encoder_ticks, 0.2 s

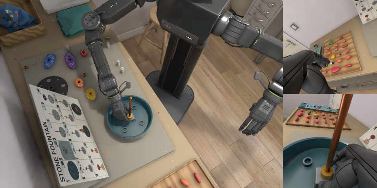R joints 66 32 -90 86 86 -31 22, 525 3 57, -28 40 -87, 82 57 -1, 20, tips 12 16 104, 12 62 105, 6 36 62, -9 34 55, -18 33 49. L joints -59 75 86 126 85 -81 21, 379 425 324, 0 0 -100, -100 0 0, 81, tips 13 10 103, 18 -89 104, 3 -90 105, -11 -90 102, -24 -88 86. Torso joints 740. Base. Camera 884 227 1068, -43 -21 -88, -55 83 7
2798,2417,1019,3027,3024,1691,2295,20,12,16,104,12,62,105,6,36,62,-9,34,55,-18,33,49,1377,2905,3022,3479,3019,1128,2292,81,13,10,103,18,-89,104,3,-90,105,-11,-90,102,-24,-88,86,740,0,0,2048

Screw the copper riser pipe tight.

2773,2303,1132,2780,3337,1417,1729,15,12,21,104,12,57,105,6,36,61,-9,34,55,-18,33,50,1378,2905,3022,3479,3020,1127,2291,81,13,10,103,18,-89,104,3,-90,105,-11,-90,102,-24,-88,86,741,0,0,2048
